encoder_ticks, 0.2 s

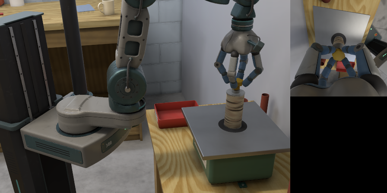R joints -13 -20 3 99 0 77 -142, 503 226 311, 0 0 -100, -100 8 0, 34, tips 0 -26 156, 26 0 157, 0 27 156, -27 0 157. Torso joints 569. Base. Camera 675 -702 712, -42 79 -44, 89 45 -4
1895,1818,2086,3178,2050,2928,434,34,0,-26,156,26,0,157,0,27,156,-27,0,157,569,0,0,2048

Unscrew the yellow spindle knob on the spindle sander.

1893,1820,2086,3176,2050,2931,442,34,0,-27,156,28,0,157,0,29,157,-28,0,157,570,0,0,2048
